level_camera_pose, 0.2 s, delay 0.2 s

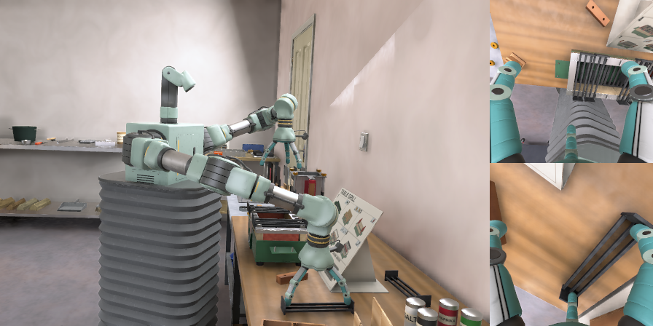R 205 488 1107, -2 99 14, 12 14 -98, 142, tips 0 -100 135, 81 49 137, -80 49 138. L 164 208 1715, 0 100 0, 66 0 -75, 142, tips 0 87 143, 76 -44 143, -76 -44 144. Base. Camera 517, 1 12 99, 100 -4 0
R551622527498599514512514402142t500500500i500500500m500500500 L541552679500600500566500425142t500500500i500500500m500500500 B500500500

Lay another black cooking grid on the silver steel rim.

R551622527499599514512514402142t500501500i517503489m482504488 Li500500501
